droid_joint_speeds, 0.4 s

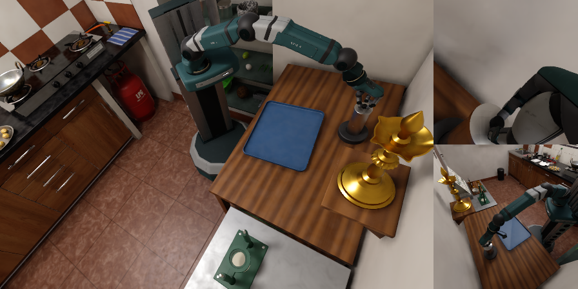R joints -38 61 49 33 0, 667 487 193, 1 1 -100, 79 61 2, 5, tips 15 32 124, 16 59 126, 7 45 62. Torso joints 623. Base. Camera 1083 -164 963, -58 6 -81, 38 90 -20

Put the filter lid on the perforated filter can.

[0.00, 0.02, 0.02, -0.04, 0.00, 1.00, 0.000, 0.000, 0.000, 0.000, 0.000, 0.000, 0.000, 0.000, 0.000, 0.000, 0.000, 0.000, 0.000]
